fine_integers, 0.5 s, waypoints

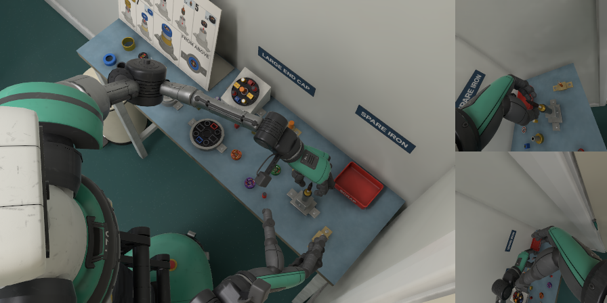R 436 -10 378, 34 92 -22, 80 -40 -44, 96, tips 15 -12 123, 21 106 124, 4 106 125, -13 107 122, -28 104 102. L 527 148 140, 7 -3 -100, -88 48 -7, 25, tips 15 -27 124, 24 -66 125, 6 -67 126, -10 -40 66, -22 -39 59. Base. Camera 320 -202 1166, 2 41 -91, 99 -11 -3
43567,-1029,37810,-17841,-7023,-10209,9600,1494,-1204,12306,2111,10566,12423,395,10634,12532,-1255,10670,12162,-2814,10437,10222,52703,14811,13984,-15812,26604,-904,2465,1471,-2688,12422,2428,-6622,12516,636,-6685,12566,-986,-3986,6587,-2161,-3945,5908,0,0,0

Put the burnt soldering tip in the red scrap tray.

43575,-1030,37802,-17841,-7023,-10210,9600,1492,-1200,12307,2112,10562,12425,393,10631,12533,-1256,10666,12164,-2814,10435,10224,52713,14808,14003,-15812,26602,-903,877,1483,-3507,12423,2369,-5802,12521,636,-5738,12478,-990,-3977,6585,-2134,-3941,5847,9,3,0
